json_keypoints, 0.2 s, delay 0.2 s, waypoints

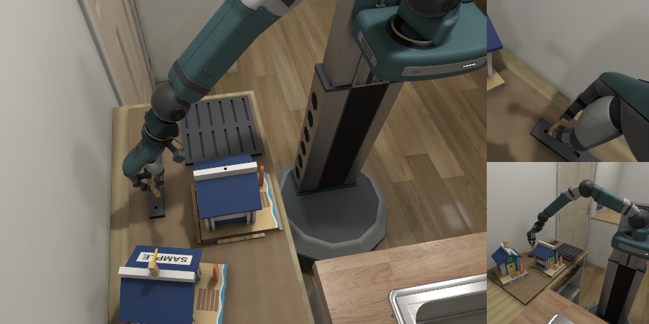R 253 -658 992, 14 17 -98, 1 -99 -17, 0, tips 15 36 124, 16 59 126, 6 44 69. Base. Camera 716 -543 1741, -54 11 -83, 19 98 1
{"arm": {"points": [235.8, -678.3, 1109.1, 252.6, -648.3, 993.7, 252.8, -668.2, 990.3], "thumb": [14.9, 36.3, 124.3], "index": [16.0, 59.1, 125.8], "middle": [6.1, 43.8, 69.2]}, "base": [0.0, 0.0, 0.000]}

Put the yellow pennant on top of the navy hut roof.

{"arm": {"points": [244.2, -633.3, 1194.7, 260.2, -602.9, 1079.3, 260.3, -623.0, 1075.8], "thumb": [15.3, 41.4, 122.9], "index": [15.9, 54.2, 123.8], "middle": [6.1, 43.7, 69.0]}}
